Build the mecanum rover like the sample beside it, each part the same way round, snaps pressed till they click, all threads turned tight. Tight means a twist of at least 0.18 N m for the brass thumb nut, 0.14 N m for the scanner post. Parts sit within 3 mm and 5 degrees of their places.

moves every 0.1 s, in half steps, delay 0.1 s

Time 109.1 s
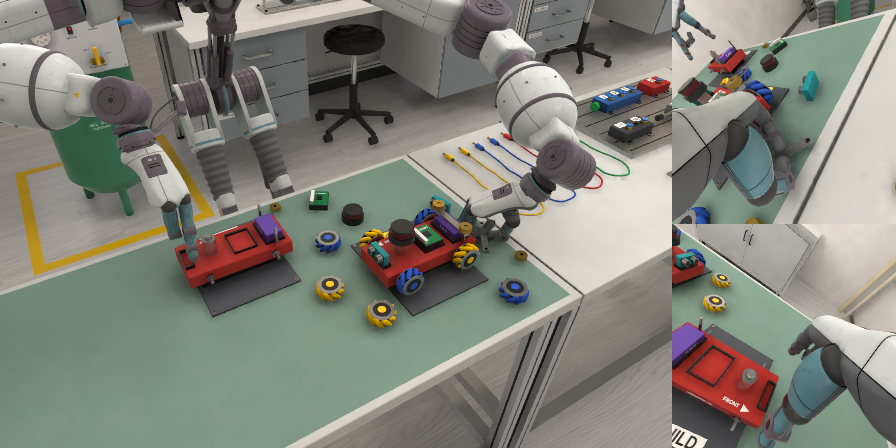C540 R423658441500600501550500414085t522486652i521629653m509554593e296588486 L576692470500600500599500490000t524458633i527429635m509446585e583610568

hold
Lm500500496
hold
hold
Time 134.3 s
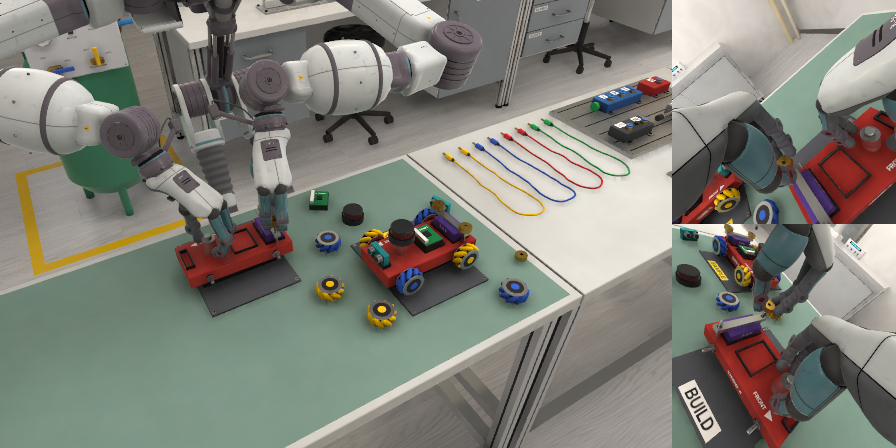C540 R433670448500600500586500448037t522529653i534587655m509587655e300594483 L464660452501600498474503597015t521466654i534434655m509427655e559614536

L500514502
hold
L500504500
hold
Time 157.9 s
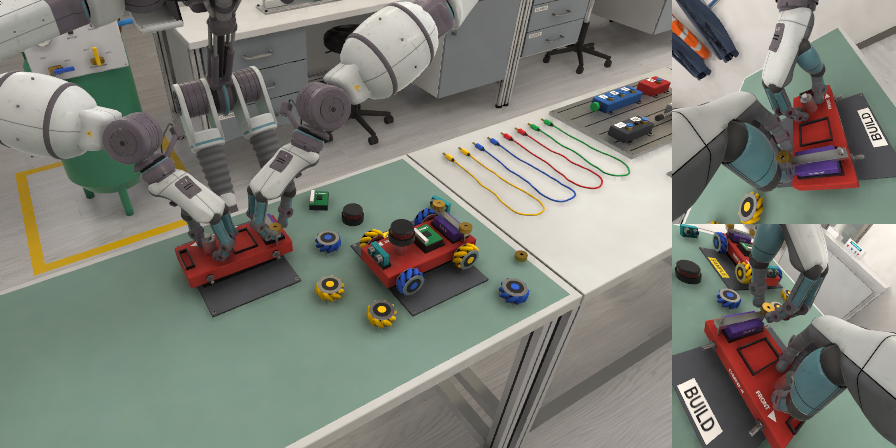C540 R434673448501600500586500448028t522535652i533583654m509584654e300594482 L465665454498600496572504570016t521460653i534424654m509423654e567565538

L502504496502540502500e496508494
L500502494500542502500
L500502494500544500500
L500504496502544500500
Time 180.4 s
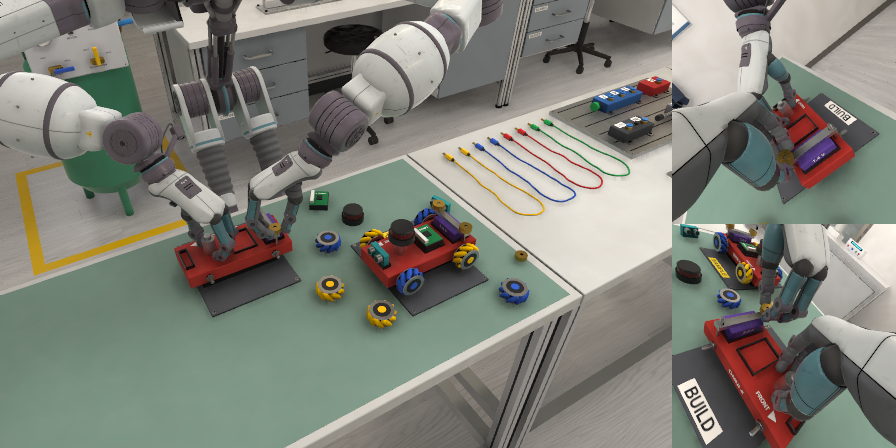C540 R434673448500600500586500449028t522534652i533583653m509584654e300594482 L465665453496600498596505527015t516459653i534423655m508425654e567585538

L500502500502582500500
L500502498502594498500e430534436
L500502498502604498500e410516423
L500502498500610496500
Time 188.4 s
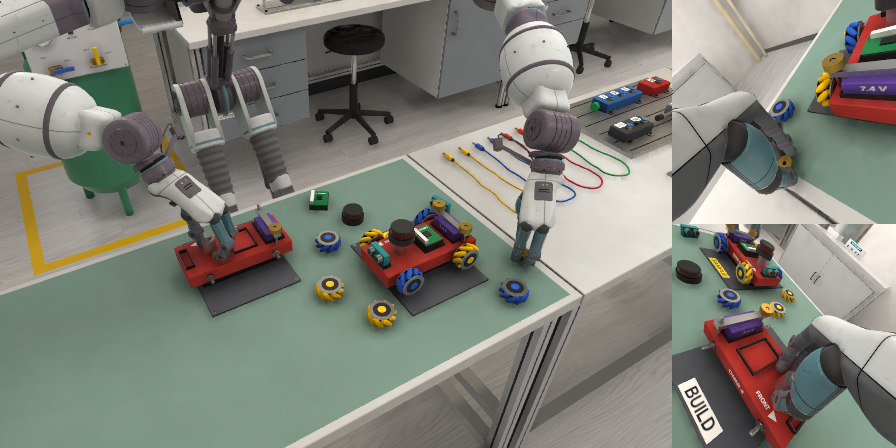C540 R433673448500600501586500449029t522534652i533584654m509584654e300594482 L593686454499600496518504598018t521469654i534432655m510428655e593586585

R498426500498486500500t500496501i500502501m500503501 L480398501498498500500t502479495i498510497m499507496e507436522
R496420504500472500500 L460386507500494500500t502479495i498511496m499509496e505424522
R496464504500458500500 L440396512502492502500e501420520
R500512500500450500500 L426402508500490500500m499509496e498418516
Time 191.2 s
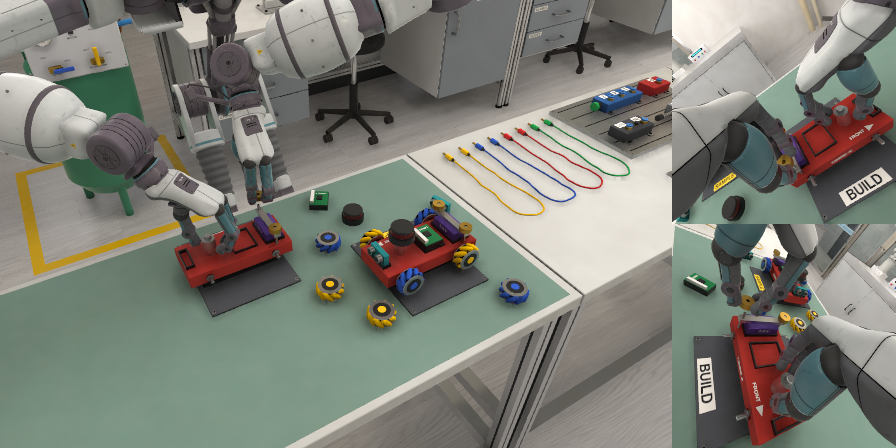C540 R433670448500600500598500481037t521529653i533586655m509587655e300593482 L454659472501600496458504591014t521466654i535434655m509427655e549567522

hold
L498504496
L498508494500500498500
L498510496
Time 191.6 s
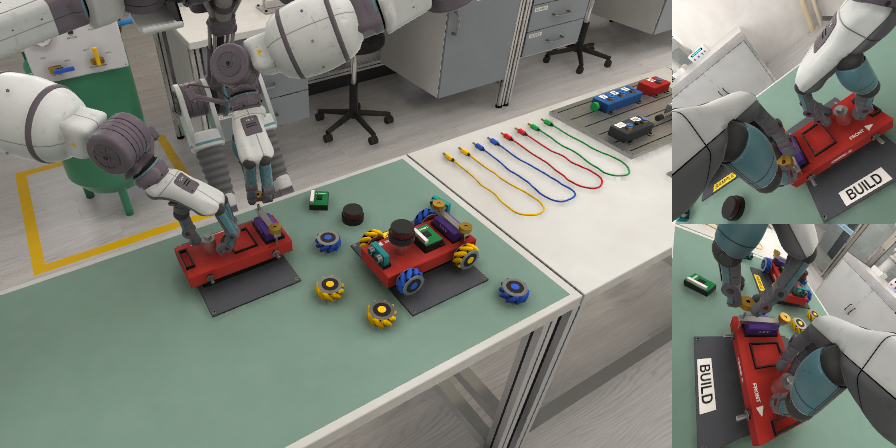C540 R433670448500600500598500481037t521529653i533586655m509587655e300593482 L454659472502600496458504591014t521466654i535434655m509427655e548567521

L498510498
L500512500
L500514500
hold
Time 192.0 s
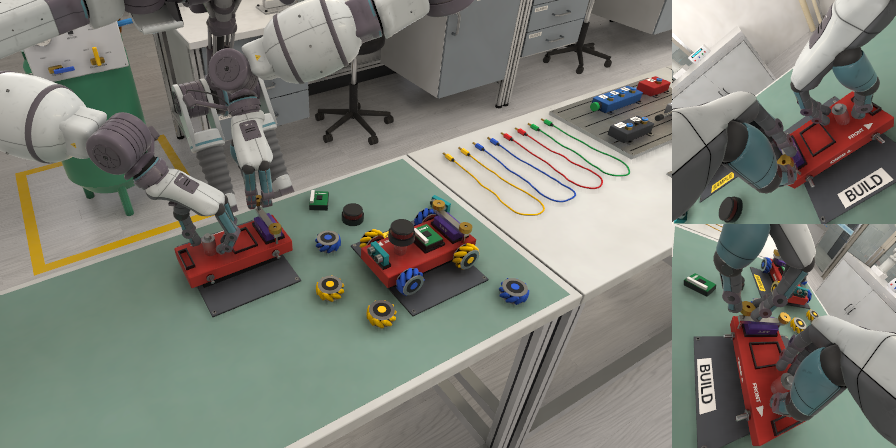C540 R433670448500600500598500481037t521529653i533586655m509587655e300593482 L454662471502600496458504591014t521466654i535434655m509427655e548569520

hold
L500500500
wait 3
L500498502
L500498504
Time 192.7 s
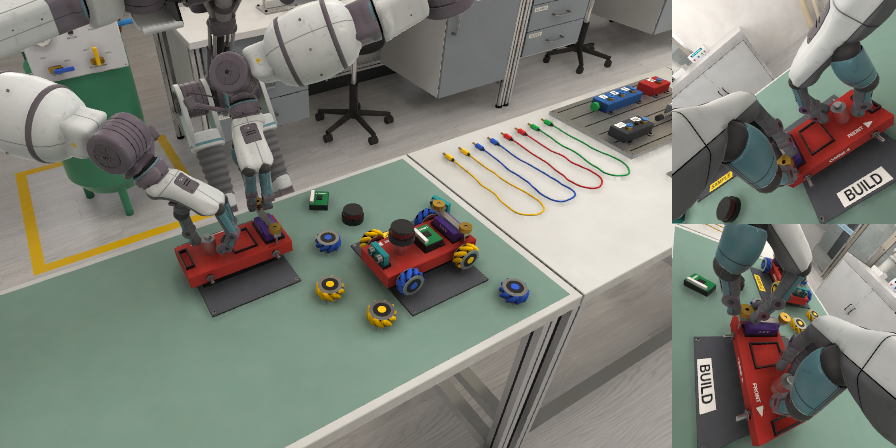C540 R433670448500600500598500481037t521529653i533586655m509587655e300593482 L454663471502600496458504591014t521466654i535434655m509427655e548570520

Lt501481495i497510496m500510495
hold
hold
R500512500 L500504500
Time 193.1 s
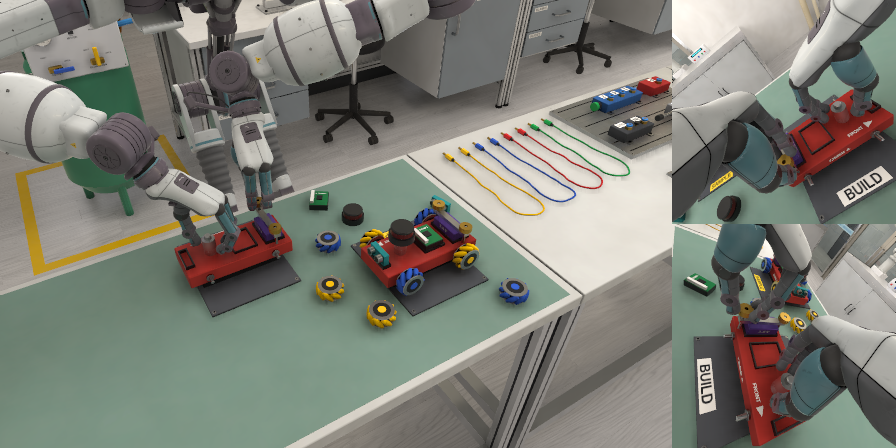C540 R433670448500600500598500481037t521529653i533586655m509587655e300593482 L454663472502600496458504591014t521466654i534434655m509427655e548570520

R500522500 L500508500e496500498
R500528500500498500500 L502510500e494502498
R500524500 L500506502500508500500e504496504
R498524502 L500504502500546500500e535482529
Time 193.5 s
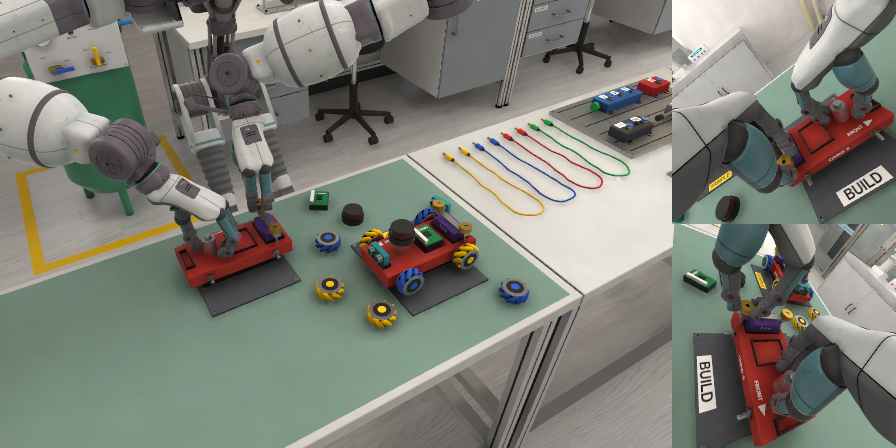C540 R433673448500600500598500482036t522529653i533585655m509587655e301593481 L454664472503600496459505591014t521465654i535434655m509427655e548570520

Ri501502500 L500502502500586500500e564466556
L500502504500602502500e574458568
Rt499501500i501503500 L500502504500602502500e558448562
L500502504500596502500
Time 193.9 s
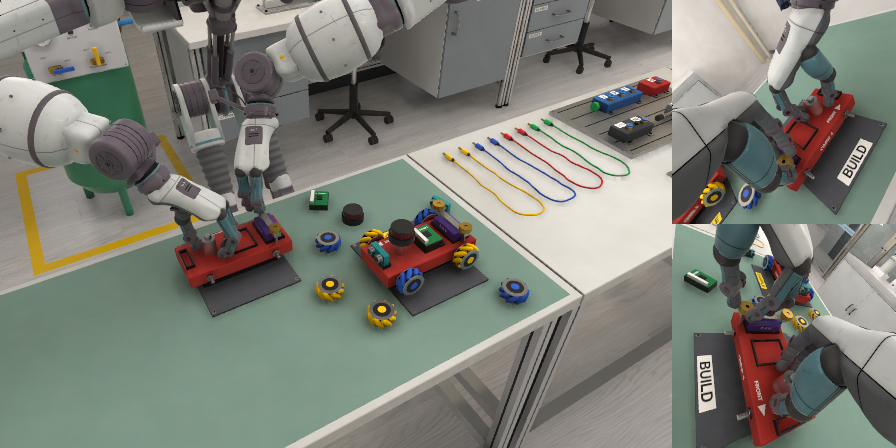C540 R433673448500600500598500482036t522529653i533585654m509587654e301594481 L453664472501600495517505598014t521465654i535433655m509426655e560560532

Ri501504501e500502500 L500502504502586502500e503422526
L502502504502580502500
R498522500i501504501 L500502502502574502500
Ri501505501 L500502502502566502500
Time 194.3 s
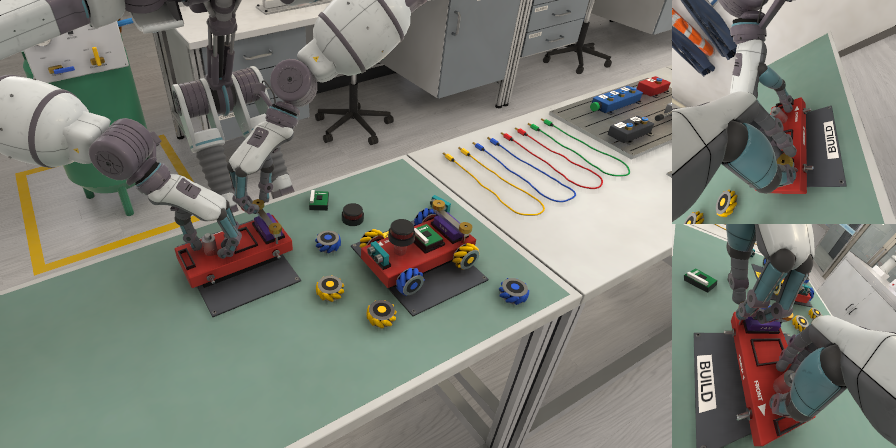C540 R433673448500600500598500482036t522529653i533585654m509587654e301593481 L453664473499600495572504569014t520465654i534434655m509426655e553539533

L502500498502560502500t504482495e351370459
Rt499502500 L502500498502558502500
Ri501506501 L502500500502560500500e395454467
L502500500502566500500e429488470
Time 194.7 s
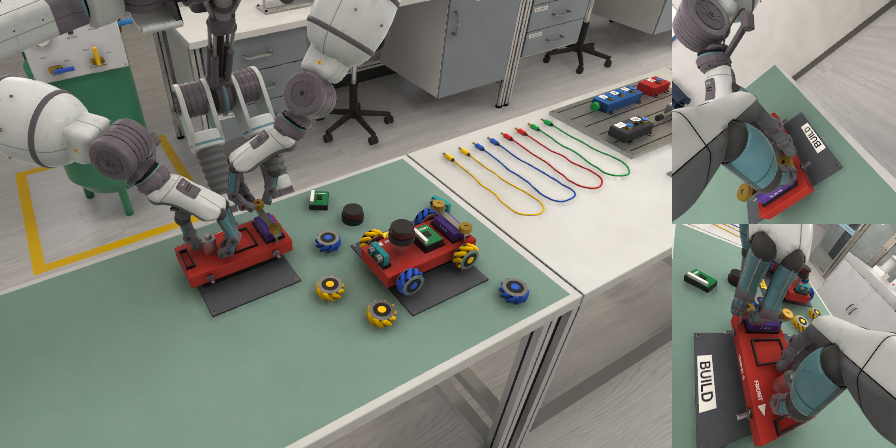C540 R433673448500600500598500482036t522529653i533585654m509587654e301593481 L453664473496600496595505530014t521466654i534435655m509427655e527520525

L504500502502572500500e461512473
Ri501506501 L502500502502576498500e487534474
L502502502502586498500e507556472
L504502500502594500500e517578469
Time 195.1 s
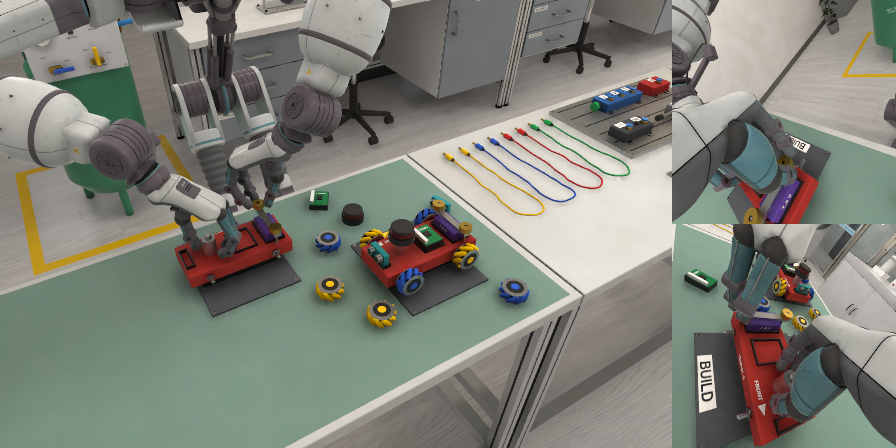C540 R433673448500600500598500482036t522529653i533585654m509587654e301593481 L454664474495600499597504476014t521466654i534435655m509427655e524527520

Ri502507502 L504502500502602500500e523596467
L504502500500608500500e523616465
Re500504500 L504502498500612498500t503480495i498507497e513630464
Rt498501500i501508501m501500500 L502502496500614498500e503638466
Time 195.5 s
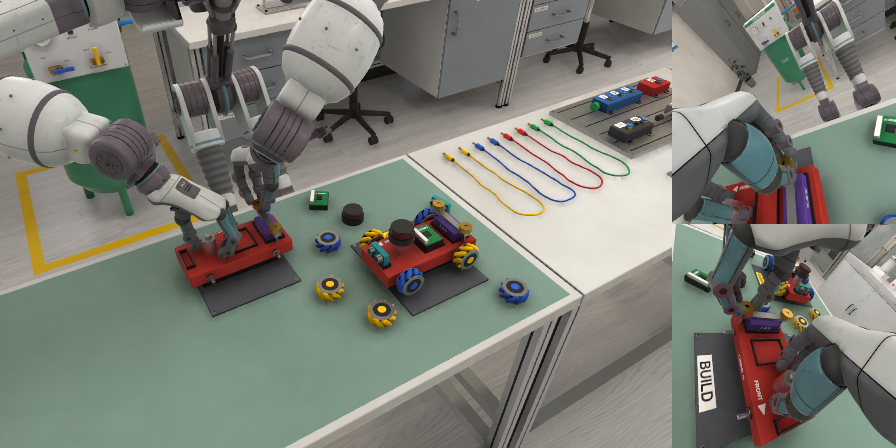C540 R433673448500600500598500482036t522529653i534585655m509587654e301593481 L454664474496600502552504415014t521467654i534436654m509428654e528550512

L502504496500616498500e491638470
L502504494500616498500e485634478
Ri501508501 L500502494500582498500e484596486
L500502496502536498500
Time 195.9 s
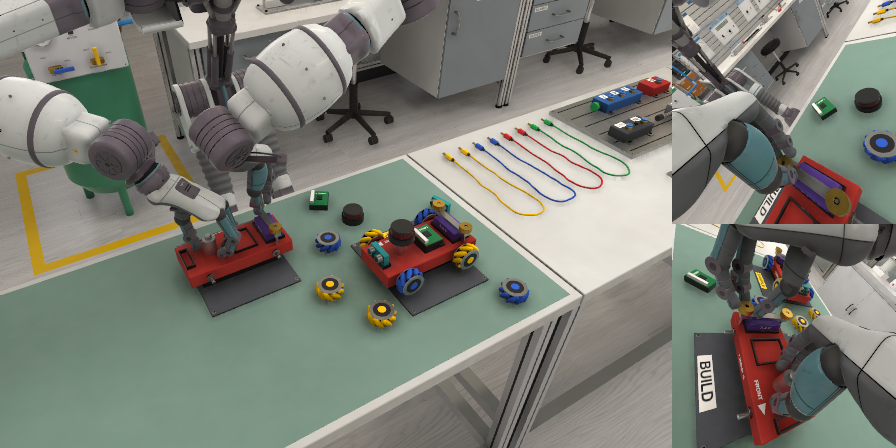C540 R433673448500600500598500482036t522530653i534586654m510587654e301593481 L455664474499600504472503404014t522467654i534435654m509428654e527576508

Rt497500500m499500501 Lm499509496
Lt501481495i498507497
Lm499508496
L500502500500494500500t500492498i499503499m500504498
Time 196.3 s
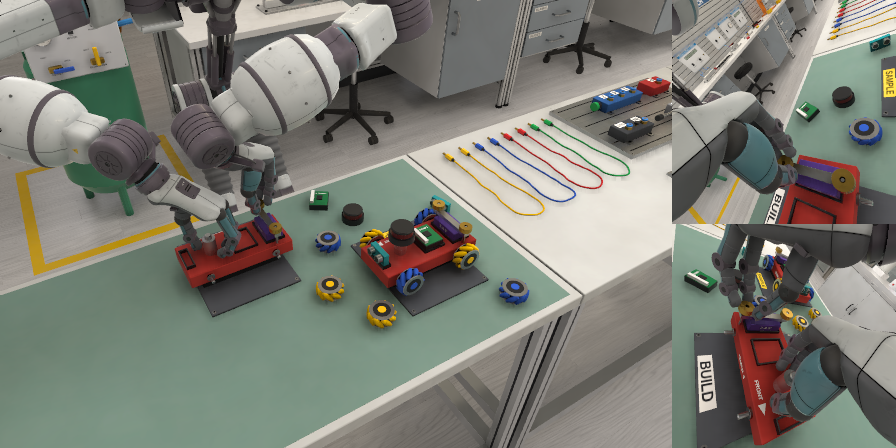C540 R433673448500600500598500482036t522530653i534586654m509586654e301593481 L455664473501600504465504407014t522467654i534435654m509428654e526577508

Ri501509502 L500502500500488500500t500501500i500500501m501500500
L498504496500458502500i500499500m501499500
L494504494500418500500m500499500
L494504494500396500500t501500500i500499499m500499500
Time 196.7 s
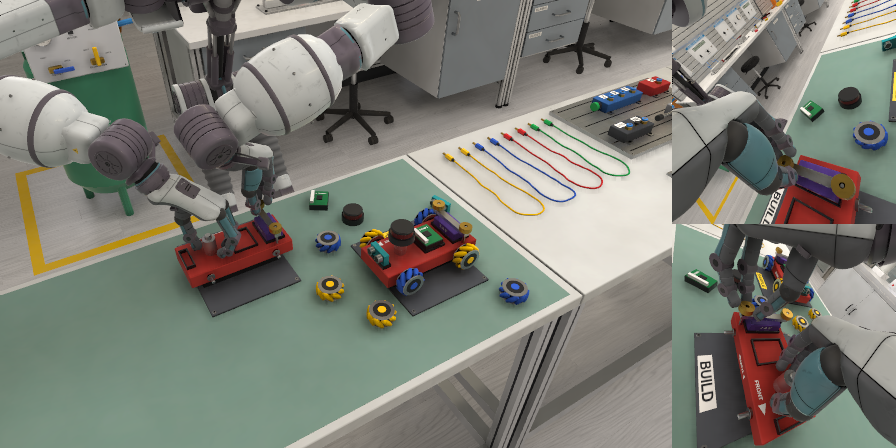C540 R433673448500600500598500482036t521530653i533586655m509586655e301593481 L455664473501600504486504401018t522468654i534433655m510426655e531579510

L498502494500390502500t500502500i500499499m499499499
Rt498500500m500501500 L500502494500388504500t500505500i500494499m500495499
Ri502510501 L500502496500388504500t499506500i500486500m499491499
L500500496500388504500t500505499i500479499m500488499e598488575
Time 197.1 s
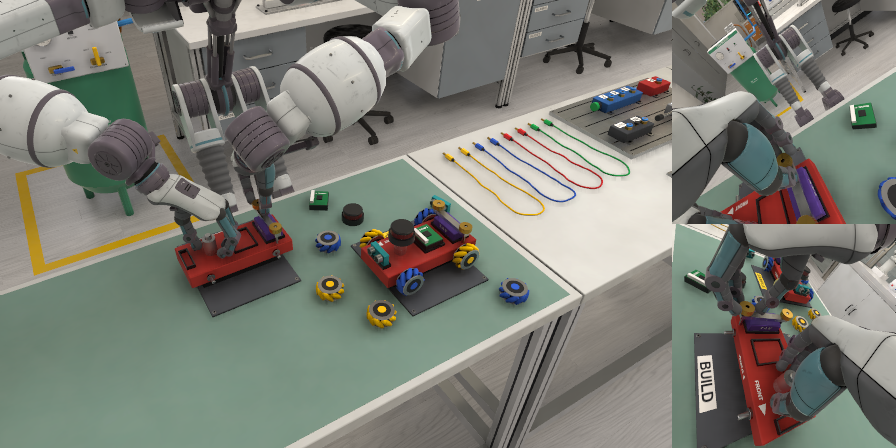C540 R433673448500600500598500482036t521530653i533586655m509586655e301593481 L455665473499600503562503422025t522471654i535429654m509422654e549582521

Rm500501500 L500498498500388504500t500502499i498483499m500492500
Rt498499500 L500498498498394506500t500499500i499494500m500498501
L500500500498404506500t500497500i499501501
Ri502510501 L500498498498416504500i500504501
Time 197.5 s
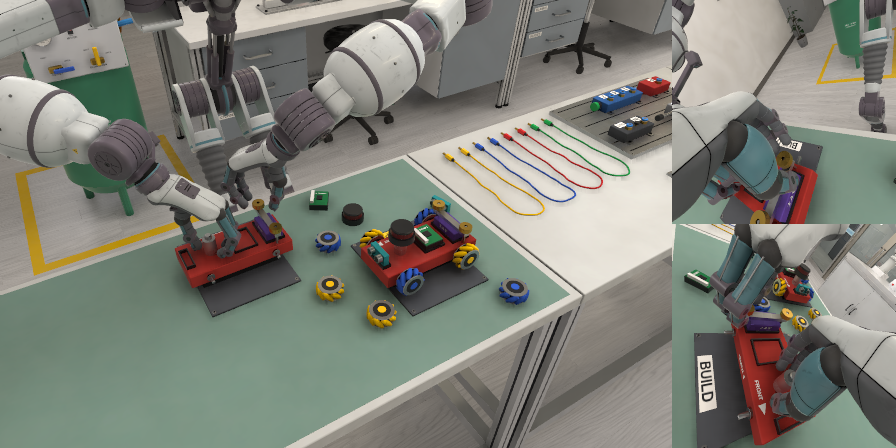C540 R433673448500600500598500482036t521530653i534586654m509587654e301593481 L455665473497600501599503489041t522473653i534411654m509413654e564572534

L498498498498440504500t500497500m500501500
L496500498498462504500e490428504
L498502498500470502500
L500500498500472502500
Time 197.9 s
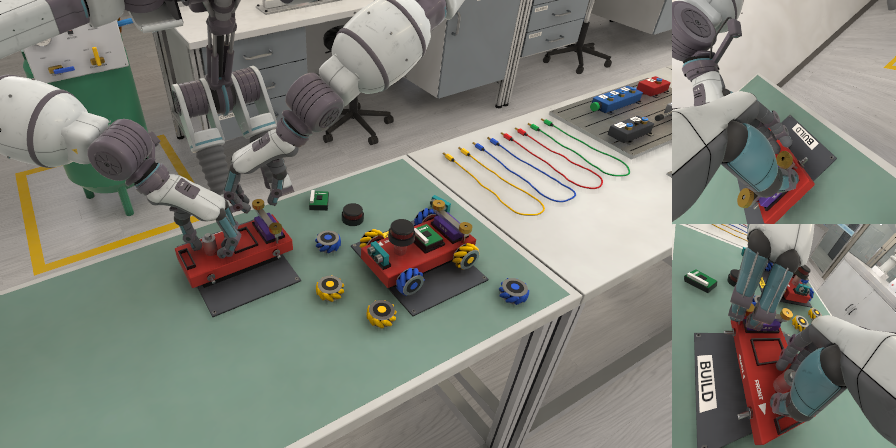C540 R433673448500600500598500482036t521530653i534586654m509587654e301593481 L454665473496600499596504529035t522470653i534414654m509414655e562555535

Rt497498501 L500498498498472502500
L500502498500472500500
L496502500500474500500
Ri501510502 L498502498500474500500
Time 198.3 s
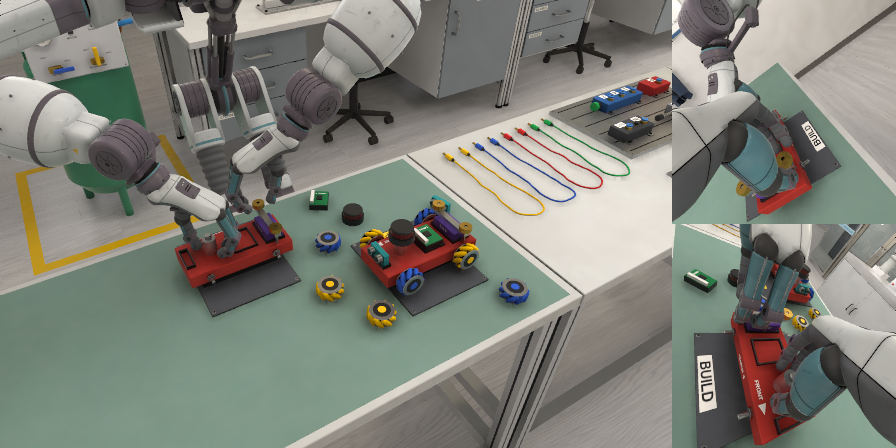C540 R433673448500600500598500482036t522530653i534586654m509587654e301593481 L454665473496600498587505548035t522470653i533415654m509414655e545531531

L502500496500472500500e369398476
Rm501501501 L504500494500472498500e414442487
Rt497497500i501510502 L506502496500472498500e450470492
Rt497496500 L504502498500472500500e466480495
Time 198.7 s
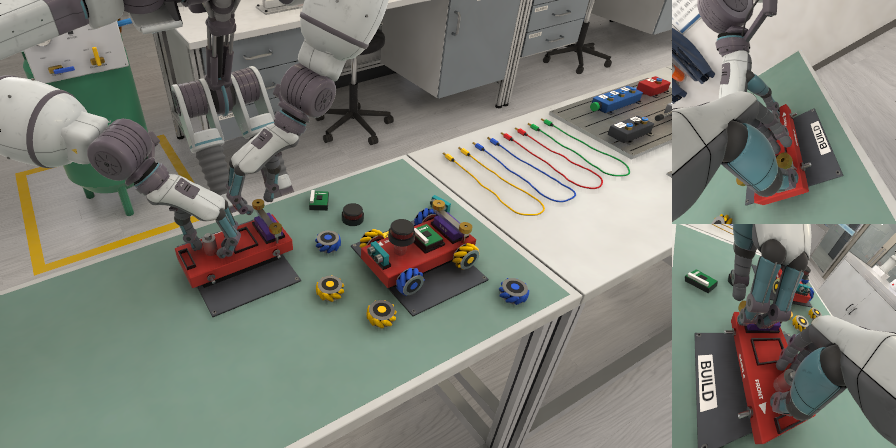C540 R433673448500600500598500482036t521531653i534587655m509587655e301593481 L454664473496600497576505565035t522470653i533415654m509414655e526516527

L502504498500472500500e472486495
L498504498500474498500e472488495
Rt498497500 L498502496500474498500
Ri502512501m499501500 L498500496500464500500e454482493
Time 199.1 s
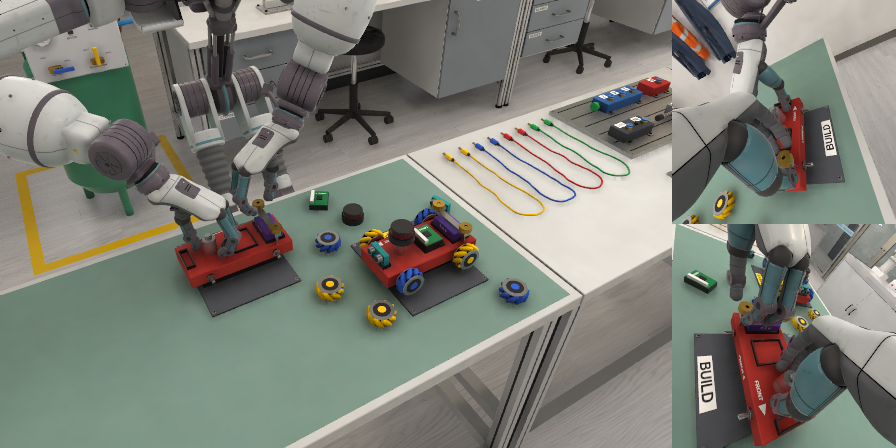C540 R433673448501600500598499482036t521529653i533586655m510587655e301593481 L454665473497600496561505579035t522470653i534415654m509414655e519513526

L498502496500444500500e444486488
L500504498500430500500e442492484
L500504498500424500500e457504483
Rt498497501 L500502498500420498500e481524477
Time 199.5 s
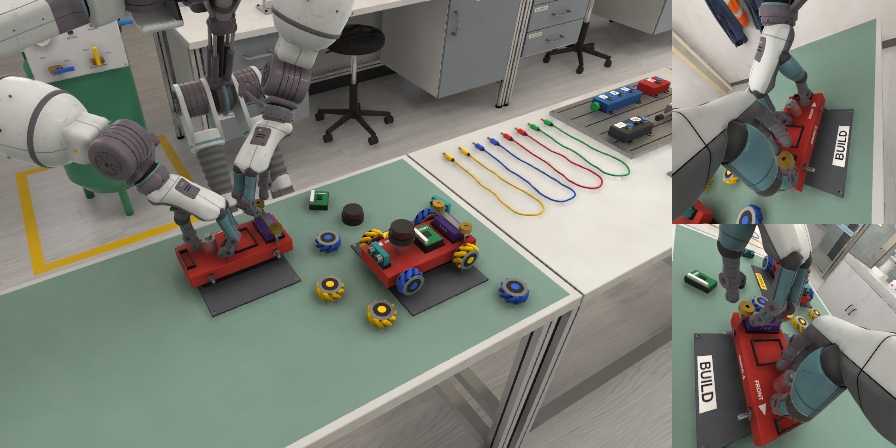C540 R433673448501600500598499482036t521529653i533586654m509587654e301593481 L454665473498600495522505597035t522470653i534415654m509414655e510512523

L500504498502418498500e507546472
Rm500500501 L498502496500414500500e535578463
L498504496500406500500e553618454
Rt498496501 L500504498502426498500e545604463
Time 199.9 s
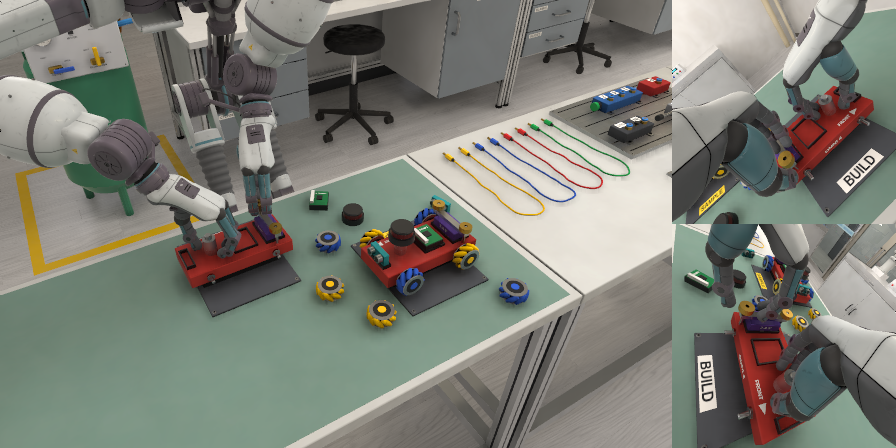C540 R433673448500600500598500482036t521530653i534587654m509587655e301593481 L454664473501600495461505592035t522470653i534415654m509414655e517527516

Ri502512502 L500506500502466498500
L498502496
Rt497496501
R500524500
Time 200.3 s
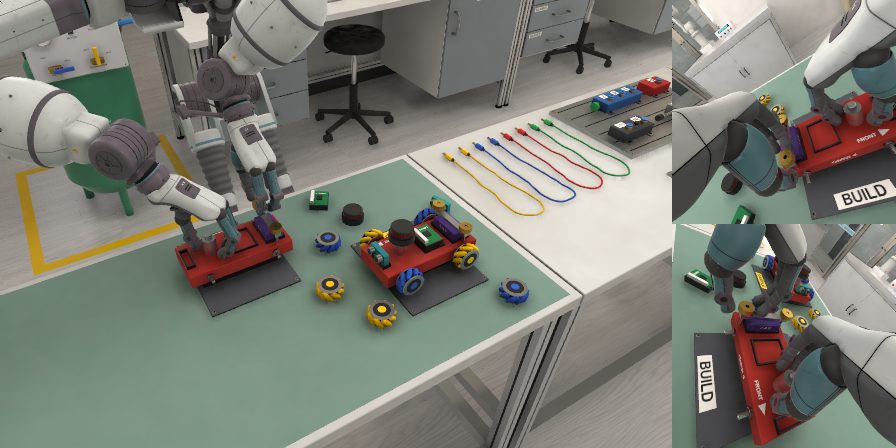C540 R433673448500600500598500482036t522530653i534586655m509587655e301593481 L454665473503600496440505580035t522470653i534415654m509414655e519534514

Ri502512501m501500500
Rt497495500
L502504492
Rt497494500 L502506492
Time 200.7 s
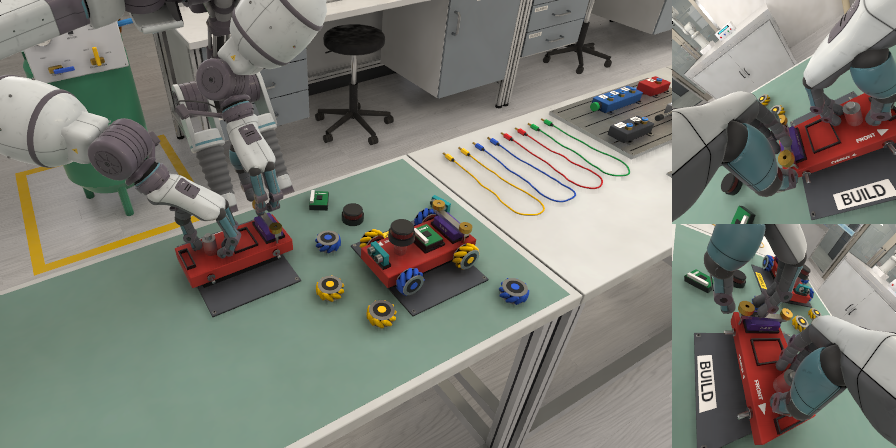C540 R433673448500600500598500482036t522530653i534587655m510587655e301593481 L454665473503600496440505580035t522470653i534415654m509414655e519534514

hold
hold
Rm499500500 Lm500501500
L500500496t499496500i500503500m500504500e514510500
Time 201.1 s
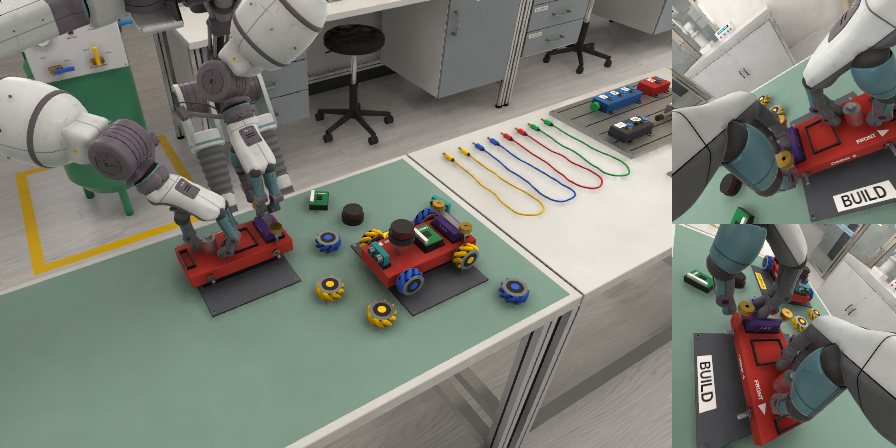C540 R433673448501600500598499482036t522530653i534586655m510587654e301593481 L454665473503600496440505580035t522470653i534415654m509414655e519535514

Lt499493500i500507500m500508500e520524499
Rm500501500 Lt500490500i500510500m500510500e524526499
Rt497494501 Lt500495500i500505500m500506500e520518501
L500502498500502500500t500501500i500505500m500505500
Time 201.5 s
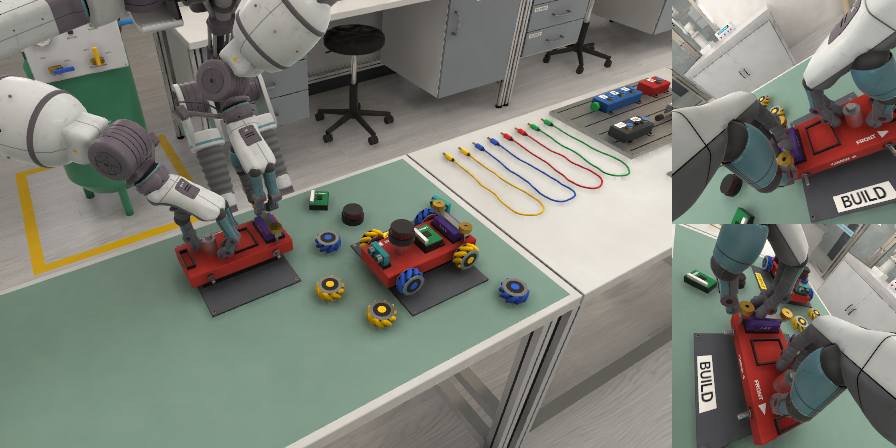C540 R433673448501600500598500482036t521529653i534586654m509587654e301593481 L454665473503600496440505580020t521464654i534423655m509423655e523539514

L502502496500510500500t500496499i500501500m500502499e496486504
L502502494500548500500t501490497i499503499m500504498e521464523
L502502496500590502500t501487497i499503499m500504498e557466544
L506502500500610502500t501485496i499503498m500504498e586472559
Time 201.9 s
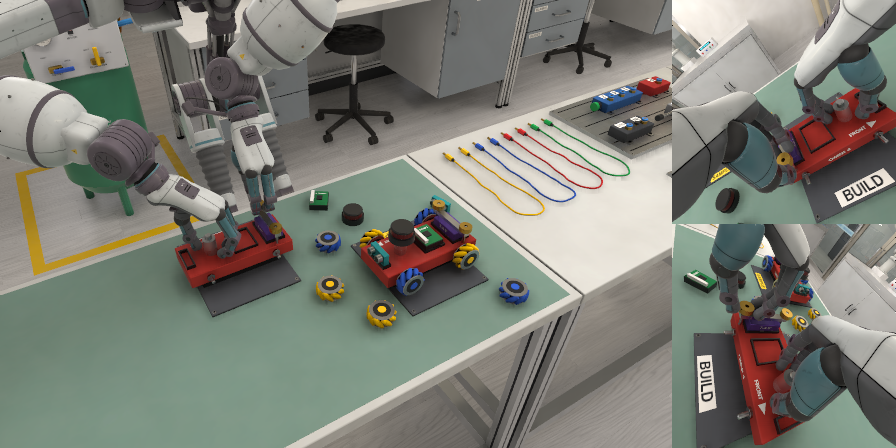C540 R433673448500600500598500482037t521530653i534587655m509587654e301593481 L454665473502600495470505595018t522463653i533425654m509425654e528534518

L506500498500616502500t501486496i500503499m500505498e586474563
Rt497494501m500499500 L504502496500612502500t500485495i500504498m500506497
L504500496500606502500e551482544
Rt498495501 L504500494502604504500t499486496
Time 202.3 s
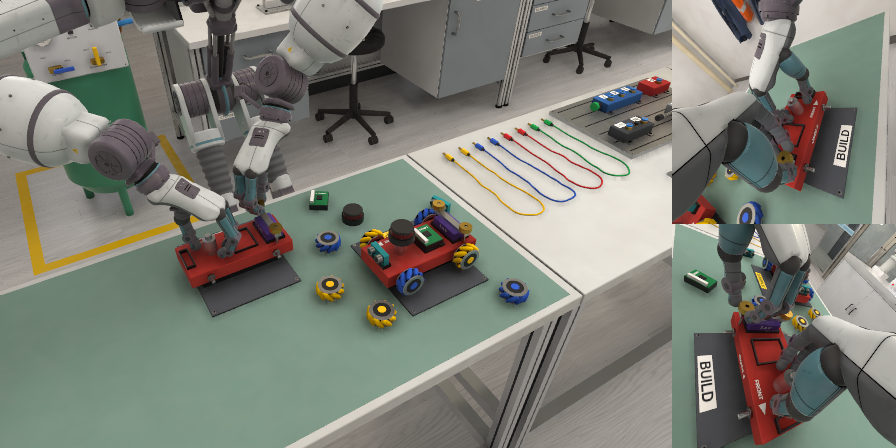C540 R433673448500600500598500482039t521528653i534587654m509587654e301593481 L454665473499600495549505587016t523462653i534425653m509425654e541529529

Rt498496501 L504500494502604502500t498486496
L502500494502604502500
Rt498498500 L502500494502604502500
Rt499498500 L502500494502606502500e477532467
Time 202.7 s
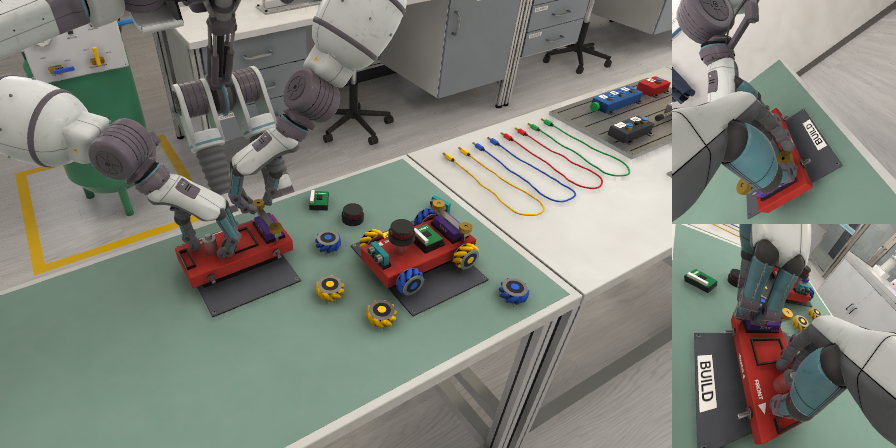C540 R433673448500600500598500482039t521527654i534587654m509586654e301593481 L455665473496600497596504528017t523462653i534425653m509424654e539529528

L502500494502610502500
Rt499499500i501511502 L500500494502614500500e475568453
L498500494502616500500e495608454
Rt499500500e500506500 L498500494502616498500e499634454
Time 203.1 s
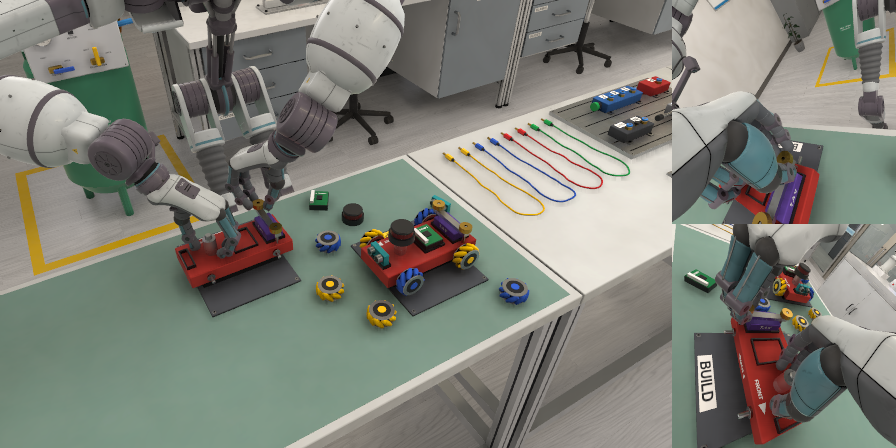C540 R433673448500600500598500482039t521527653i534587655m509586654e301593481 L454665473495600501585505447017t523462653i534425653m509424654e537544519

L500500494502616498500e485640456
Rt500501500 L498502494500618498500
L498502494500618498500e429566454
Rt500502500 L496502496500608496500e449580466
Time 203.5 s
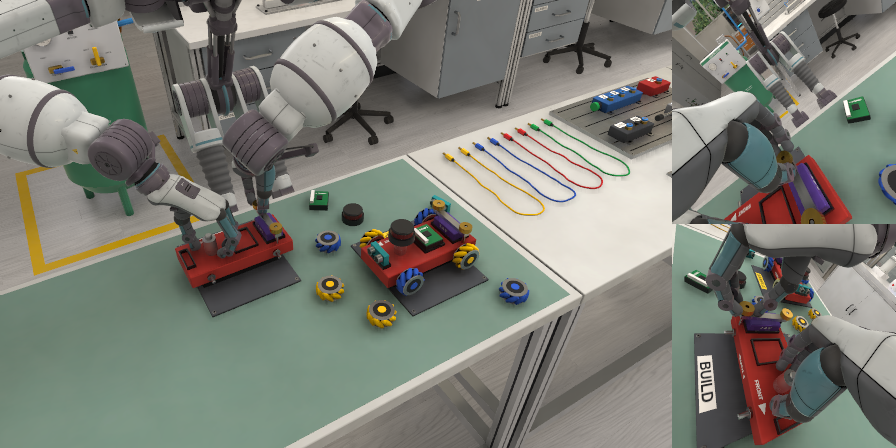C540 R433673448501600500598499482039t521527653i534587655m509586654e301593481 L455665472497600503515504401016t522461653i534425653m509423654e529565510

Rt500502500 L498500496500564496500e477562483
L500500498500522498500
Rt500502500i502510501
Rt500503500
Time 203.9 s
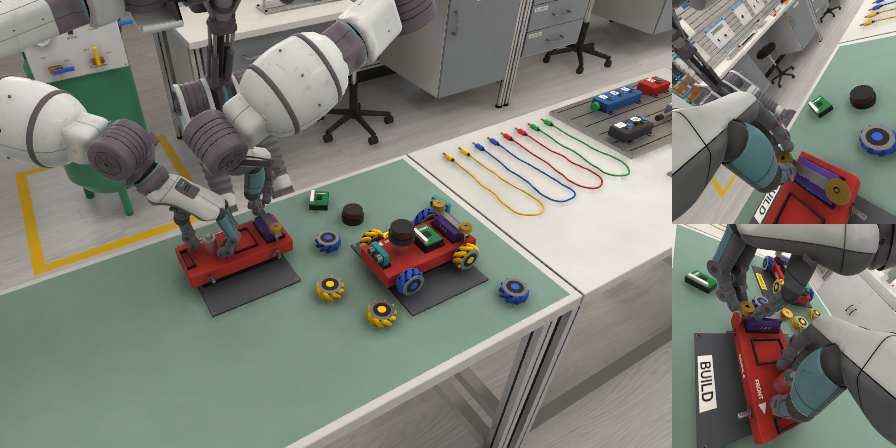C540 R433673448501600500598500482039t521527653i534587655m509586654e301593481 L454665472500600504487504401016t522461653i534425653m509423654e527573508

Ri502510501 Lt499491498i499503499m499505498
Rt500503500 L500500496500494498500t500497500i500501500m500502500e506514502
Rt500503500i501509501 L500500496500478500500t500501500i500499500m500499500e518522507
Rt501504500 L500500498500440500500e551534524
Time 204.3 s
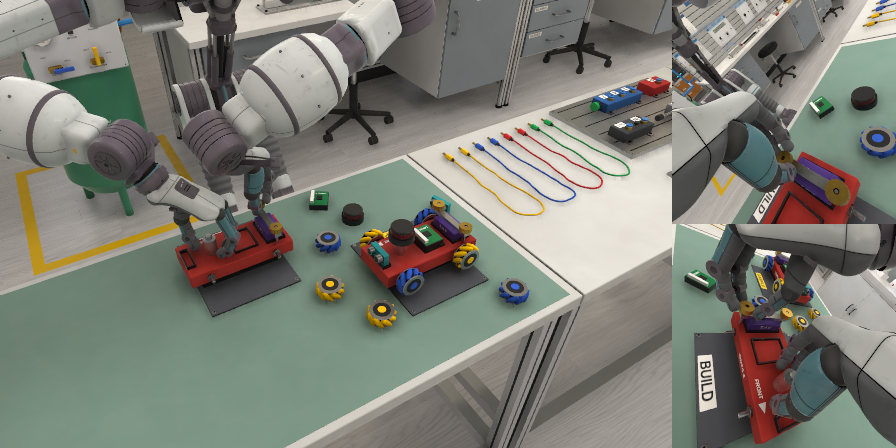C540 R433673448500600500598500482039t521528653i534588655m509586654e301593481 L454665472500600504494504400018t522462653i534424654m509422655e528576509

Ri501508501 L502502498500404500500t500501499m500499499
L506502498500388502500t500501500i500499500
Rt501504500i501507501 L506502498500386504500t500503500i500497500m500496500
L502500498500390504500t500506500i500492500m500493500e596486569
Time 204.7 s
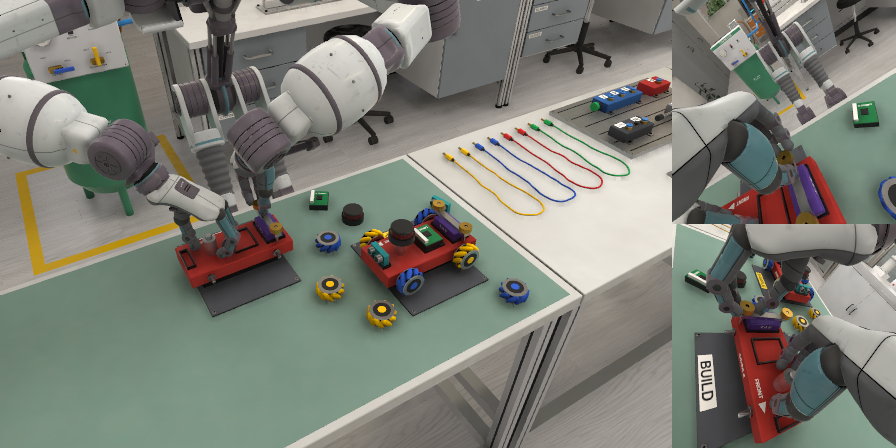C540 R433673448500600500598500482039t521528654i534588655m509586654e301593481 L455665472498600502564503423022t522464653i534422654m509421654e547580519

Ri501507501 L502500498500394504500t500505500e586466569
Rt501505499 L502500498500398504500
Ri501506501 L502504500500400504500i500498501
L502502500500410504500
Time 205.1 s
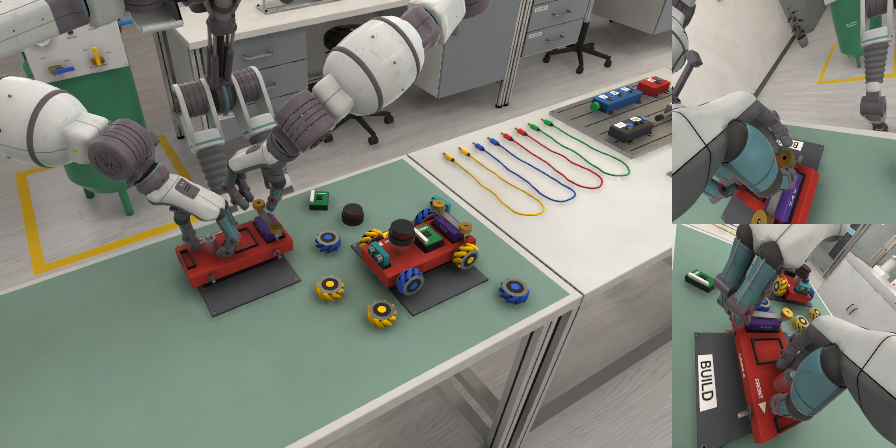C540 R433673448500600500598500482038t521528653i534588655m509586654e301593481 L455665472497600501599503489034t522469653i534415654m509415654e562570532

Rt501505499 L502500500498430504500
L500500498498446502500e482400505
L500502498500452502500t500501500
Ri500506501 L498502500500454500500
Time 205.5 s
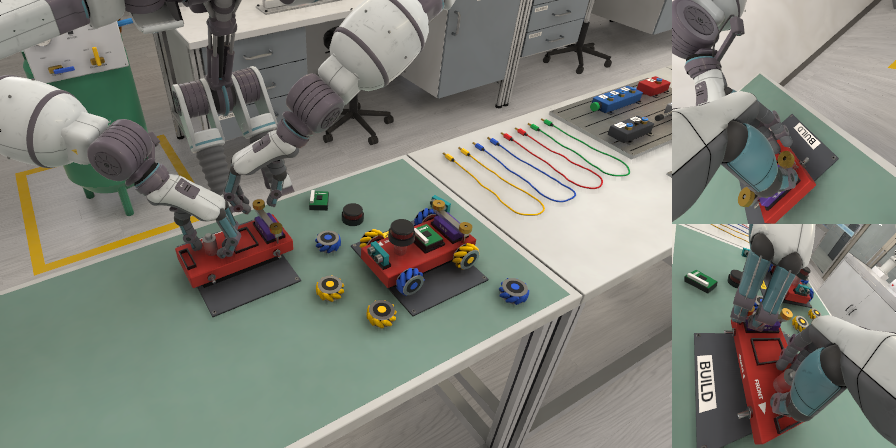C540 R433673448501600500598499482036t521531653i534587655m509586654e301593481 L454665473496600499594504534034t522469653i534414655m509415654e558549534

L500502500498458500500
Rm500501500 L502500498498462500500
Rt501502500 L502502496500464500500e371396474
L504502496500464498500e393428481
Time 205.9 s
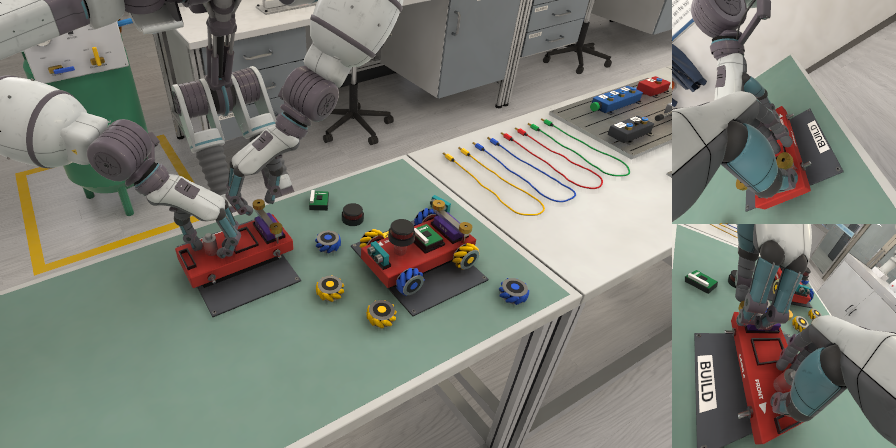C540 R433673448501600500598499482035t521531653i533588655m509587654e301593481 L454665473495600497580505560035t522470653i534414655m509415654e533521528

L504504496500464498500e426458488
Rt501501501i501505502 L502504498500466498500e452476492
Rt501500501 L500502498500462500500e456480493
L500502498500448500500e444478490
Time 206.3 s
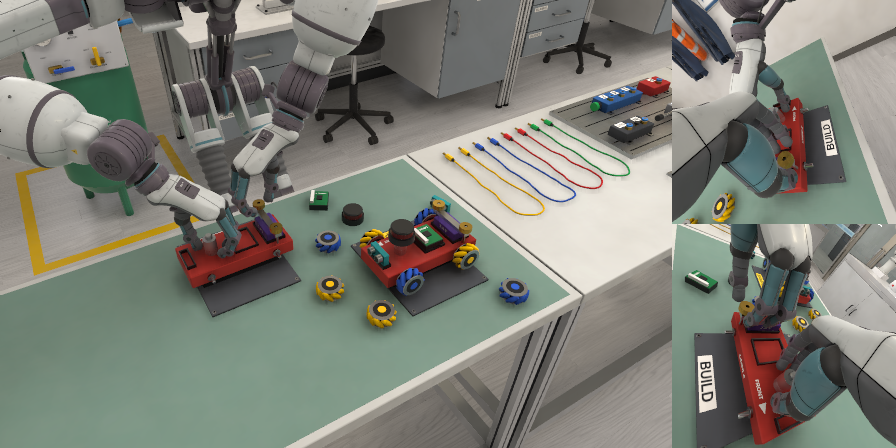C540 R433673448501600500598499482036t521530653i533586655m509587654e301593481 L455665473497600496560505580035t522470653i534414655m509415654e521514526

Ri501506501 L498502496500436498500e438486486
L498502498500430498500e452496484
L498504498500426498500e475512481
Rt501500500 L498504498500424500500e501536476
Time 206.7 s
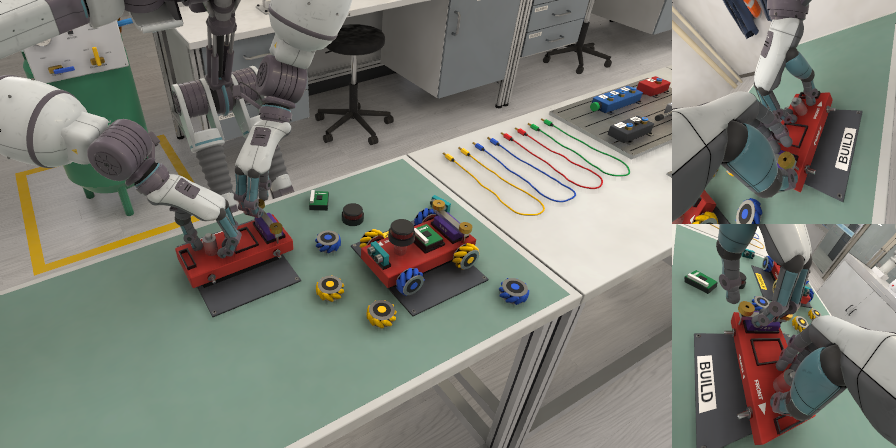C540 R433673448501600500598499482036t521531653i534587655m509587654e301593481 L455665472499600495513505599035t522470653i534414655m509415654e512513523

Rt501499500 L498504498500422500500e529564471
L498502496500418498500e549594464
Ri501506500 L496506498502416498500e559626458
L498504498502428500500e549622466
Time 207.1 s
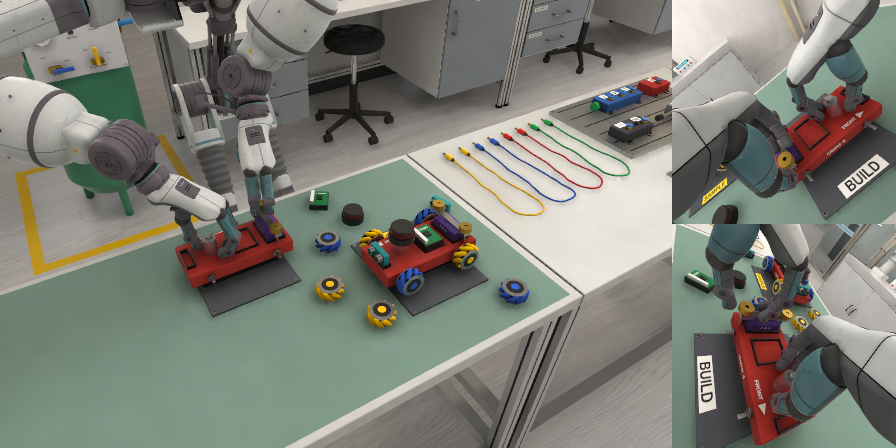C540 R433673448501600500598499482036t521530653i534586655m509587654e301593481 L455665473502600495454505589035t522470653i534414655m509415654e522532516

Rt501499500 L498504498500460500500e527574481
hold
hold
Rt501498501m500500501 L498502496
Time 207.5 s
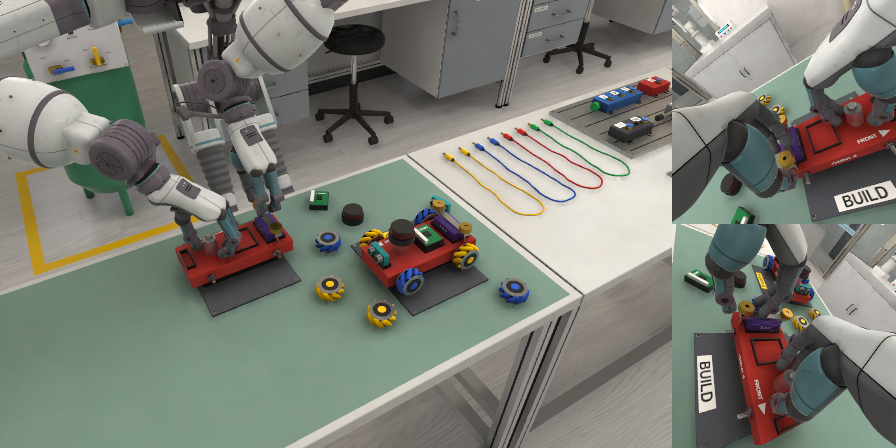C540 R433673448500600500598500482036t522530653i534587654m509587654e301593481 L455665473503600496440505579035t522470653i534414655m509415654e525541514

hold
Li500501500
Ri501505502 Lt500497500i500505500m500504500e510510500
L498500496t500493500i500508500m500507500e518518501
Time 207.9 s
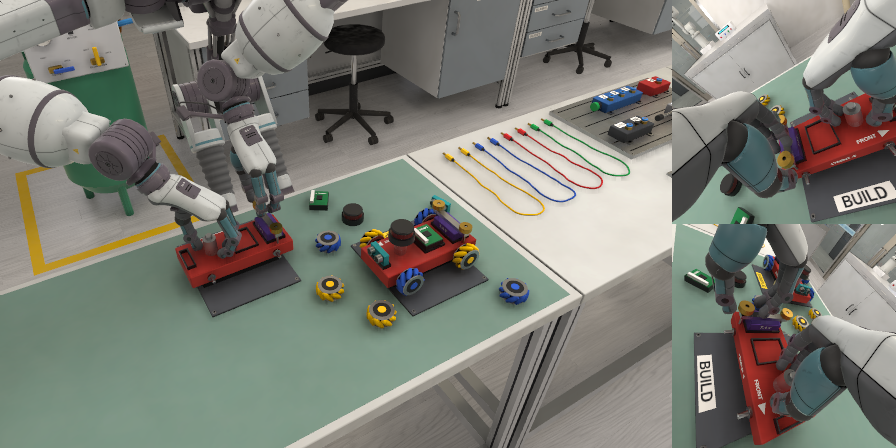C540 R433673448500600500598500482036t522530653i534587654m509587654e301593481 L455665473503600496440505580033t522470653i534416655m509415654e526542514

Rt501497501 Lt500490501i500511500m500510501e520524501
Lt500490501i500506500m500504501e520528501
L502504498502502500500t500502500i499504500m500505500e524526503
Ri500507501 L502502496500504500500t500497498i499502499m500502498e524528503
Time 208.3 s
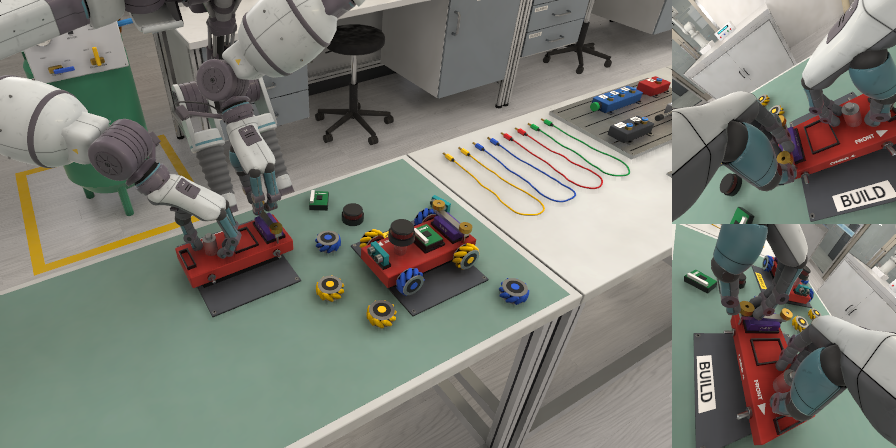C540 R433673448500600500598500482036t522530653i534586655m509586655e301593481 L454665473503600496440505580019t522463654i534424655m509422655e530547514

Rt500497501 L502504496500536500500t500491496i499505498m499505497e551524520
L502504498500576500500t501484496i499506498m499506497e577494544
L504502500500598502500t501484496e582470561
Rt500496500m501501500 L504500498500606502500t500485496e578464567
